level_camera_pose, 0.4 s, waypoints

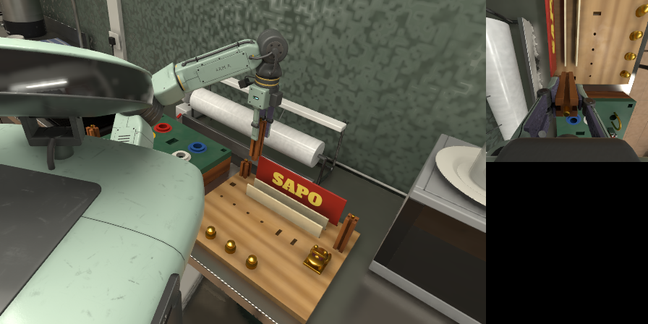R 98 468 791, 1 100 0, -61 0 -79, 27. Base. Camera 704, 6 59 80, 99 -11 0
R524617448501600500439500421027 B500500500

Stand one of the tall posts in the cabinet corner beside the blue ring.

R504621470500600500439500421017
